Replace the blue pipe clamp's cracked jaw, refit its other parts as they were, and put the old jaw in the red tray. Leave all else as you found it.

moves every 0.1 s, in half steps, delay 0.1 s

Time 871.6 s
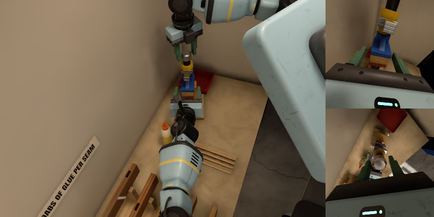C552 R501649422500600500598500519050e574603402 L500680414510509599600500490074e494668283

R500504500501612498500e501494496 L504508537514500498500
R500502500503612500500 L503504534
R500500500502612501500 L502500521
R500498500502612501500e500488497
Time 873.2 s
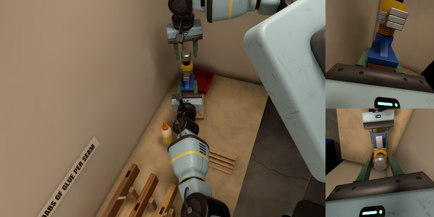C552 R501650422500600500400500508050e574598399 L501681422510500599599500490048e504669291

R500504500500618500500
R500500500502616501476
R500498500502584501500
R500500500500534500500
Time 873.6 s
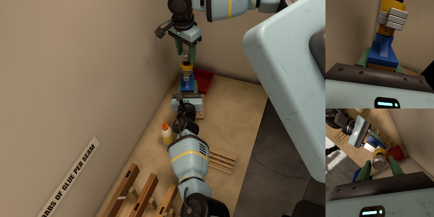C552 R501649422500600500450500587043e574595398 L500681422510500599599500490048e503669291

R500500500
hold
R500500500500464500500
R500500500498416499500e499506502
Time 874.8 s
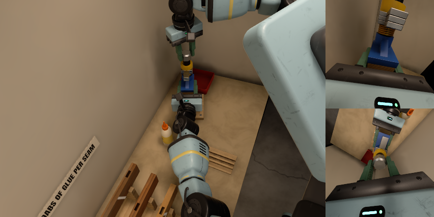C552 R501649422499600500413499450037e575599400 L500681422510500599599500490048e504669291

R501498498500382497500
R503498500500382497500e497504500
R503498500498382499500
R503496500498382499500
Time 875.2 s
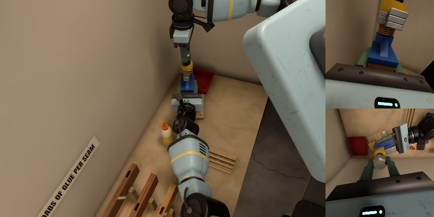C552 R501649422499600500496500400037e575601401 L500681422510500599599500490048e503669291

R502496501500384497500e495502497
R502496501498386499500
R502496501498388499500
R502496501498388499500e498502499
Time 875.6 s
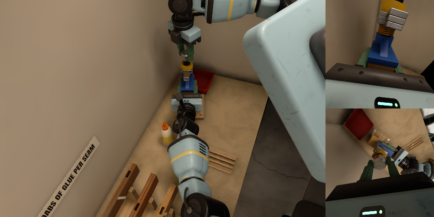C552 R501649422499600500567500426037e575602401 L500681422510500599599500490048e504669291

R502496501498388499500
R502496501500388497500
R500496503500388497500
R500496503498388499500e494502498
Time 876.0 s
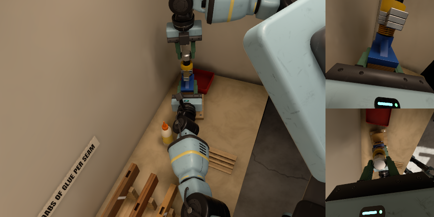C552 R501649422500600500600500502037e575603402 L500681422510500599599500490048e504669291

R500496503498406499500
R499496502501448498500
hold
R499496502
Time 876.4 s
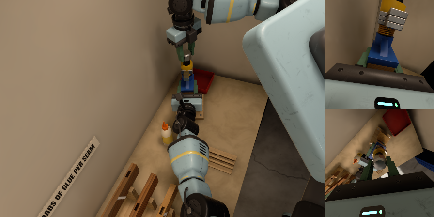C552 R501649422500600499578500562037e574604402 L500681422510500599599500490048e503670291

hold
R499496502501502498513 L498500499500498500510
L498500499500498500508
L500500500500500500500
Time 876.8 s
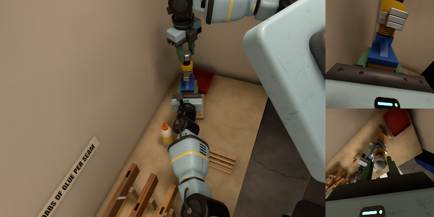C552 R501649422500600499578500562050e574604402 L500681422509500600600501491056e503670291

R500500500500500500500
R500500500502518501500
R500500500502562501500
R500500500500600500500e500492497 L500498500
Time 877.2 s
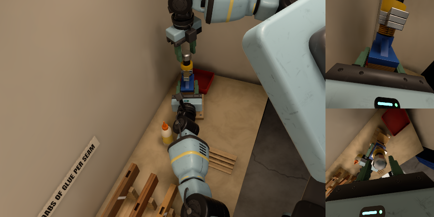C552 R501649422500600500590500544050e574604402 L500681422510500600600500490056e503670291

R500502500500612500500 L497496500
R500500500502614501500 L497496500
R500502500500616500500e501494498
R500500500500614500500
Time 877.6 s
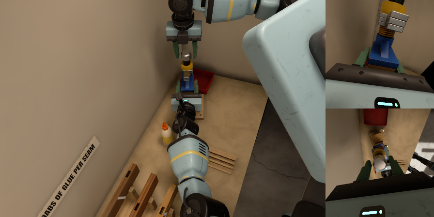C552 R501649422500600499592500460050e574603402 L500681422510500600600501490056e503669291

R500500500503614500500
R501500498501614498500e500494497 L500500500500500497478
R500500500500614500500
R500498500502614501500e504488498
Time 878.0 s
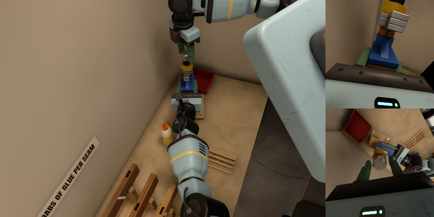C552 R501649422500600500539500408050e574602401 L501680422510500600600500490046e503669291

R500502500502614501500 L496500499500498500500
R498500499502614501500
R500502500500614500500e500490497
R500500500500614500500
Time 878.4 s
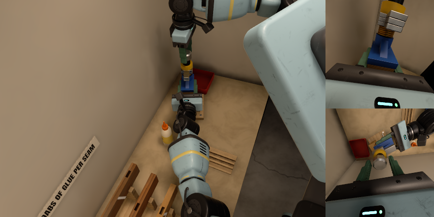C552 R501649422499600500454500411050e575600401 L501680422509500600600500491046e504669291

R499498502502614501500
R499502502502614501500e500490497
R500500500500614500500 Le496500499
R500500500500614500500
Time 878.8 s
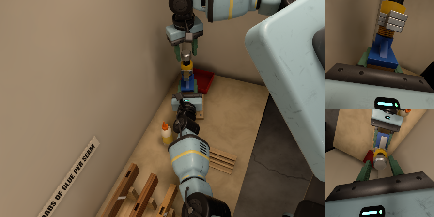C552 R501649422499600500401499489050e575597400 L501680422509500600600500491046e504669291

R500504500501614498500e499492492
R498496499502598501476
R498500499502552501500
R500500500500514500500
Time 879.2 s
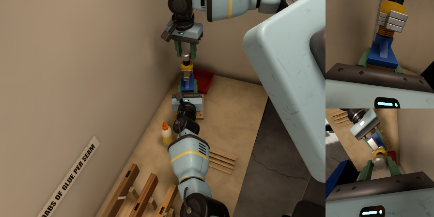C552 R501649422500600500414499551037e574596399 L501680422509500600600500491046e503669291

hold
R500500500500482500500
R500500500498438499500
R500500500498400499500e502504501
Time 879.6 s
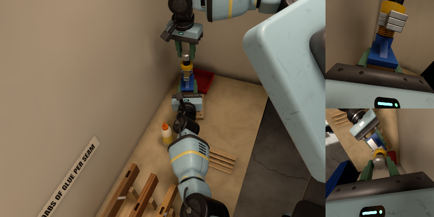C552 R501649422500600500409500542037e574596399 L501680422509500600600500491046e503669291

R500498500498386499500
R500498500498384499500
R500498500498386499500
R500498500498386499500e498508503
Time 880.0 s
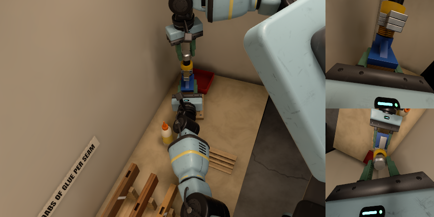C552 R501649422499600500414499450037e575599400 L501680422509500600600500491046e503669291

R500498500498386499500
R500498500498386499500e497504500
R500498500498386499500
R500498500498386499500
